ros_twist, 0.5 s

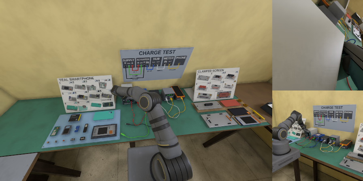R 537 142 48, 8 0 -100, 3 -100 1, 6, tips 11 31 104, 20 50 105, 5 49 105. Base. Head -6 44. Camera 17 150 690, 72 -7 -69, -10 -99 0

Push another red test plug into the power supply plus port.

twist: {linear: {x: -0.018, y: -0.004, z: -0.001}, angular: {x: 0.00, y: 0.00, z: 0.00}}
gripper: {position: 0.000}
thumb: {thumb_x: 0.004, thumb_y: 0.000, thumb_z: 0.001}
index: {index_x: 0.000, index_y: 0.009, index_z: 0.004}
middle: {middle_x: 0.001, middle_y: 0.002, middle_z: 0.001}
cmd_vel: {linear: {x: 0.001, y: 0.000}, angular: {z: 0.000}}
head: {pan: 0.00, tilt: 0.00}
